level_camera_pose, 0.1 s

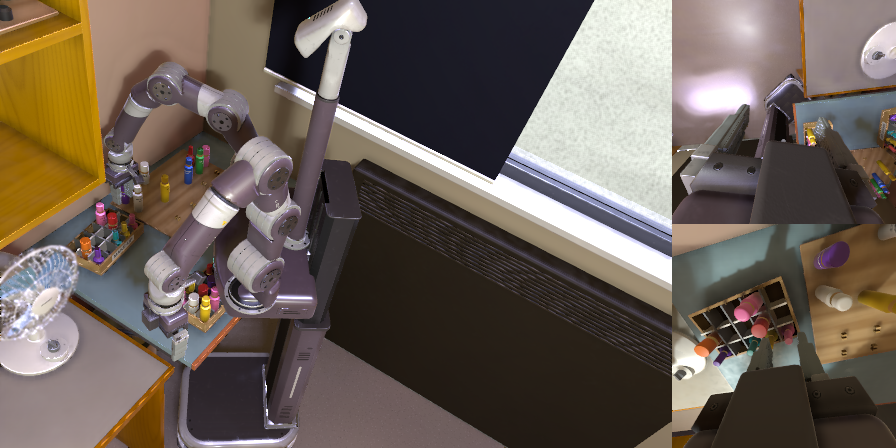R -408 1267 1285, -1 100 0, 51 1 86, 38. L -147 1072 675, -1 100 0, -68 -1 73, 94. Base. Camera 1426, 15 69 71, 98 -21 0
R398817571499600500551501586038 L463768419499600500432499573094 B500500500

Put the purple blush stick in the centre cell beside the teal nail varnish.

R394815584500600501581500558041
